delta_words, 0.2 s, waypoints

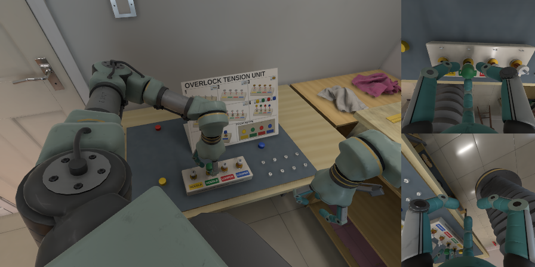R 321 526 218, 0 100 0, -64 0 -76, 36, tips 0 -26 132, 23 13 133, -23 13 133. L 31 570 377, 0 100 0, 67 0 74, 35, tips 0 26 146, 22 -13 146, -22 -13 147. Base. Head 47 46. Camera 664, 0 73 69, 100 0 0

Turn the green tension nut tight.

R right 0t500500500i500499500m500500500 L up 1 ccw 33 open 1t500499500i500500500m500500500 B500500500
